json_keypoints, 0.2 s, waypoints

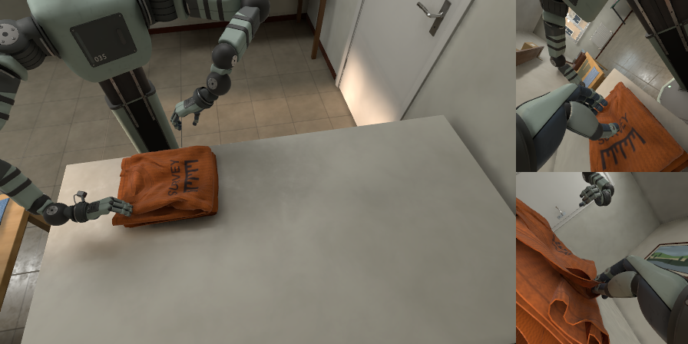R 449 -192 861, 28 65 -70, 29 64 71, 0, tips 11 36 105, 19 42 106, 3 40 106, -10 38 102. L 354 103 1011, -7 -15 -99, 39 90 -17, 35, tips 13 -15 104, 18 -63 105, 3 -63 105, -10 -63 102. Base. Camera 1021 -36 1701, -46 28 -84, 54 84 -2
{"right": {"points": [414.6, -269.9, 945.0, 445.9, -198.0, 853.6, 451.7, -185.2, 867.9], "thumb": [11.0, 35.8, 105.1], "index": [18.5, 42.1, 105.5], "middle": [2.7, 40.4, 105.5], "ring": [-10.1, 38.3, 102.3]}, "left": {"points": [363.2, 121.4, 1129.7, 365.1, 127.9, 1006.7, 343.3, 78.0, 1016.2], "thumb": [12.5, -15.4, 104.4], "index": [17.9, -63.2, 105.2], "middle": [3.1, -63.5, 105.2], "ring": [-10.5, -63.5, 102.4]}, "base": [0.0, 0.0, 0.000]}

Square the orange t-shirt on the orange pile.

{"right": {"points": [415.9, -268.4, 946.1, 447.0, -196.6, 854.5, 453.0, -183.4, 869.2], "thumb": [13.0, 41.8, 102.1], "index": [17.5, 40.1, 103.5], "middle": [3.7, 42.4, 104.5], "ring": [-11.1, 44.3, 102.3]}, "left": {"points": [363.3, 121.7, 1129.7, 365.0, 128.3, 1006.7, 343.5, 78.3, 1016.1], "thumb": [12.7, -15.9, 104.4], "index": [17.8, -62.4, 105.1], "middle": [3.2, -62.8, 105.1], "ring": [-10.4, -63.2, 102.4]}, "base": [-0.2, -0.3, 0.000]}
